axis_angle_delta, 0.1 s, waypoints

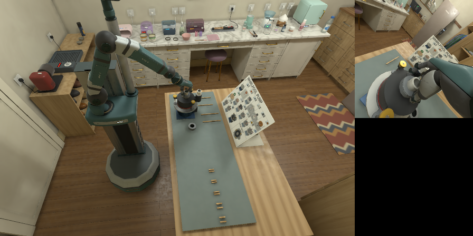R -21 541 1089, 0 0 -100, -12 99 0, 21, tips -5 21 124, 35 69 125, 6 45 69. Base. Camera 852 393 1921, -62 6 -78, 11 99 0

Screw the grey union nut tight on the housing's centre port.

position: -0.1 0.0 0.1; rotation: -0.70 0.02 -0.72 0.3; gripper: 0.8; thumb: 1.1 0.9 0.1; index: -0.8 -0.9 -0.2; middle: 0.0 0.0 0.0
base: 0.0 0.0 0.0
